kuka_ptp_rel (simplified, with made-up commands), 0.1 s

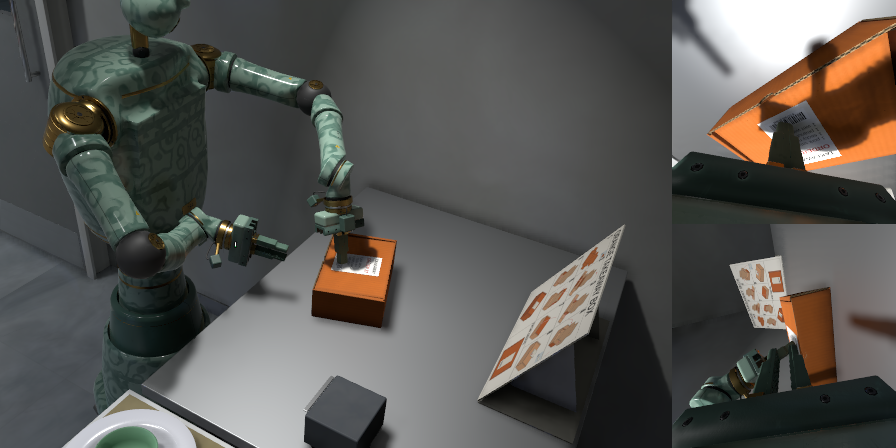R joints 67 29 -116 121 2 -111 53, 445 -63 122, 97 20 -16, -16 -4 -99, 14. L joints 88 14 -102 74 100 -69 47, 566 18 93, 23 -21 -95, 58 81 -4, 0. Torso joints 386. Base. Camera 980 -1149 980, -29 79 -54, 92 38 6

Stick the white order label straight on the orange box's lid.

R: PTP_REL {A1 0.91, A2 0.80, A3 -0.15, A4 1.23, A5 0.51, A6 -0.14, A7 -0.10}
R: GRIP(44.5)
L: PTP_REL {A1 1.69, A2 1.57, A3 0.32, A4 2.65, A5 1.12, A6 -1.37, A7 1.21}
L: GRIP(0.3)
SET_torso({t1 -0.9})
